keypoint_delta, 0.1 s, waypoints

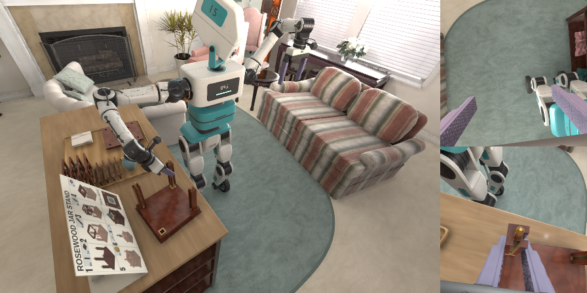R -199 763 646, 35 87 35, 69 0 -72, 25. L 403 450 1062, 0 100 0, -83 0 -56, 128. Base. Camera 1716, 4 67 74, 100 -6 0

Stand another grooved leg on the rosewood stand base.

R500508500518499482483499518 L500500500 B500500500
